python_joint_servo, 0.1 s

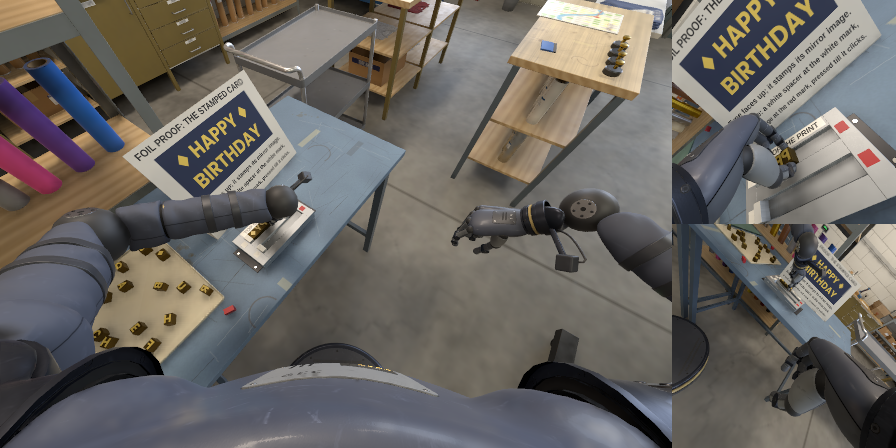R joints 3 72 -19 112 99 -56 -55, 400 -300 133, 1 5 -100, 34 94 5, 21, tips 15 22 125, 15 72 126, 7 43 74, -10 40 66, -21 39 59. L joints 55 35 -87 98 25 -100 123, 515 215 49, 3 4 -100, -56 -83 -5, 10, tips 15 -30 124, 15 -64 125, 7 -45 63, -10 -43 56, -22 -42 51. Torso joints 829. Base. Camera 119 2 675, 52 2 -85, 3 -100 0
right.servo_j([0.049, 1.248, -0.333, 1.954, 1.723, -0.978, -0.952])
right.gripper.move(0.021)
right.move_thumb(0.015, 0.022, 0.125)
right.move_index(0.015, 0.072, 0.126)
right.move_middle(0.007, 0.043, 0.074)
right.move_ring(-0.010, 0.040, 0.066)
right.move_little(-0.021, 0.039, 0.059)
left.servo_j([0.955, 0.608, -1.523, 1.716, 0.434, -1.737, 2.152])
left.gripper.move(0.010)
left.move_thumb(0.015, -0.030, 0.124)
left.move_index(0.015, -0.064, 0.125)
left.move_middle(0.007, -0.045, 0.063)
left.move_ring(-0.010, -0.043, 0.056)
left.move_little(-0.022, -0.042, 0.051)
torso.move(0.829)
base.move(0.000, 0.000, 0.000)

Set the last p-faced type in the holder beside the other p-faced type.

right.servo_j([0.050, 1.247, -0.333, 1.953, 1.723, -0.979, -0.952])
right.move_index(0.015, 0.072, 0.125)
right.move_middle(0.007, 0.044, 0.074)
right.move_little(-0.021, 0.040, 0.059)
left.servo_j([0.952, 0.606, -1.524, 1.711, 0.432, -1.734, 2.153])
left.gripper.move(0.000)
left.move_thumb(0.018, -0.049, 0.118)
left.move_index(0.018, -0.046, 0.119)
left.move_ring(-0.010, -0.044, 0.056)
